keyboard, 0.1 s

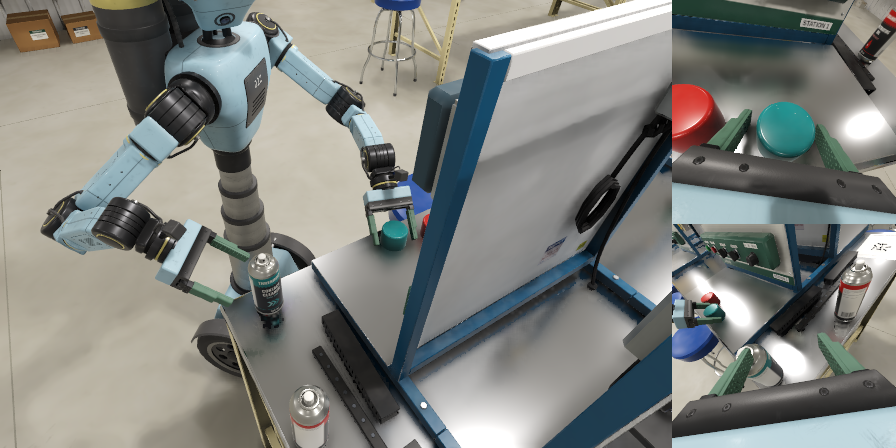R -174 610 469, 83 55 -10, -15 5 -99, 90. L 161 738 695, 18 56 -81, -98 0 -22, 86. Camera 793, 2 71 71, 100 -2 0

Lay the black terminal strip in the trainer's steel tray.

R> d10 f1 s11 i1 e4 j1 L> a1 r7 w7
